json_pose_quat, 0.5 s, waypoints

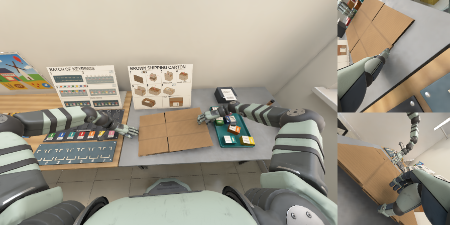R 480 -247 50, -2 39 -92, -4 92 39, 46, tips 12 5 105, 18 64 106, 3 64 105, -10 65 102. L 444 254 14, -4 23 -97, -12 96 24, 23, tips 46 -87 62, 22 -120 83, 4 -125 89, -15 -121 82. Base. Head -4 54. Camera 127 -7 668, 59 -4 -81, -7 -100 0
{"right": {"position": [0.480, -0.247, 0.050], "rotation": [0.008, 0.021, -0.980, -0.197], "gripper": 0.046, "thumb": [0.012, 0.005, 0.105], "index": [0.018, 0.064, 0.106], "middle": [0.003, 0.064, 0.105], "ring": [-0.010, 0.065, 0.102]}, "left": {"position": [0.444, 0.254, 0.014], "rotation": [0.011, 0.063, -0.991, -0.119], "gripper": 0.023, "thumb": [0.046, -0.087, 0.062], "index": [0.022, -0.120, 0.083], "middle": [0.004, -0.125, 0.089], "ring": [-0.015, -0.121, 0.082]}, "base": [0.000, 0.000, 0.000], "head": [-0.069, 0.935]}

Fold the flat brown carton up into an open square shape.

{"right": {"position": [0.479, -0.233, 0.080], "rotation": [0.008, 0.025, -0.977, -0.214], "gripper": 0.027, "thumb": [0.014, 0.037, 0.099], "index": [0.018, 0.064, 0.105], "ring": [-0.010, 0.064, 0.102]}, "left": {"position": [0.443, 0.251, 0.011], "rotation": [0.010, 0.066, -0.990, -0.125], "gripper": 0.027, "index": [0.022, -0.121, 0.082], "middle": [0.003, -0.134, 0.079]}, "head": [-0.074, 0.933]}
